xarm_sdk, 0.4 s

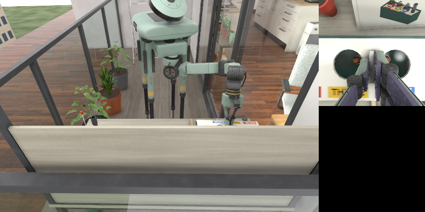R 824 89 153, 29 -11 -95, -34 -94 0, 6. Base. Camera 1439 -415 807, -78 20 -59, 27 96 -3
arm.set_servo_cartesian([823.7, 88.6, 152.6, 179.8, -18.1, -19.6])
arm.set_gripper_position(45)
base.move(0.0, 0.0, 0.0)

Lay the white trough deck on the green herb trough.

arm.set_servo_cartesian([822.1, 89.0, 140.3, 179.8, -18.1, -19.6])
arm.set_gripper_position(0)
